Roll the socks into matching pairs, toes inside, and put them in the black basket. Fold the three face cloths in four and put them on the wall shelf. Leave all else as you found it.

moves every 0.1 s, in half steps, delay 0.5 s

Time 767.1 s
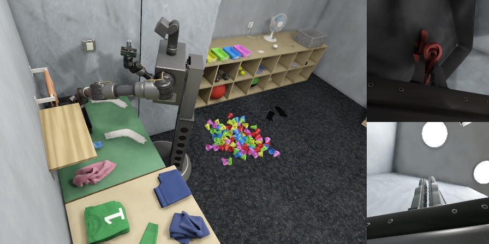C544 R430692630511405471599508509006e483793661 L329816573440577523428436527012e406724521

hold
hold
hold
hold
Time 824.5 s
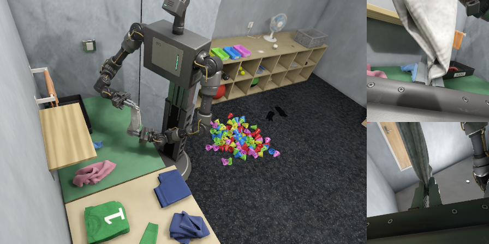C544 R460726501582487444557500582006e398741603 L448782503403476503502504600004e562751497

R499508502505500504500 L508508506497530488500
R499508502505500504500 L507506503499528488500
R500508500505500504500 L505504504498524490500
L503504504499520493500
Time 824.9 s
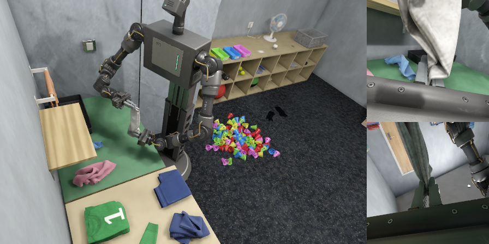C544 R460728501582493443557500582006e397740603 L449784505405487528527504596004e562745482

R500502500501500503500 L503504504500514496500
R500502500 L504502502500510496500
L502500501
hold
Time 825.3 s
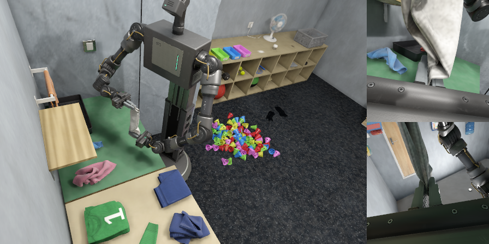C544 R460730501582497443557500582006e396739603 L451786506412496547547502588004e558739473

hold
hold
hold
hold
